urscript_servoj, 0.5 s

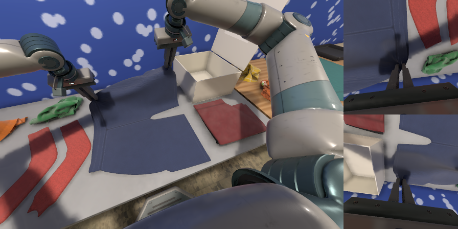R joints 106 41 -82 110 83 -93 67, 652 -199 241, 44 0 -90, -1 100 0, 9. L joints 108 40 -100 111 80 -79 73, 658 184 137, 40 0 -92, -1 100 0, 11. Torso joints 557. Base. Head -20 49. Camera 129 -27 499, 62 -23 -75, -34 -94 0
servoj([1.8488, 0.7215, -1.4327, 1.9175, 1.4442, -1.6306, 1.1762]) # right
rq_move(236) # right
servoj([1.8764, 0.6934, -1.7489, 1.9441, 1.3977, -1.3748, 1.2811]) # left
rq_move(233) # left
set_torso([0.557])
set_base([0.000, 0.000, 0.0000])
set_head([-0.3507, 0.8498])

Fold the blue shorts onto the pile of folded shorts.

servoj([1.8148, 0.8027, -1.4720, 2.2030, 1.0868, -1.5482, 1.3820]) # right
rq_move(244) # right
servoj([1.8223, 0.7404, -1.8224, 2.1908, 0.8835, -1.3482, 1.5874]) # left
rq_move(243) # left
set_base([0.000, 0.000, -0.0001])
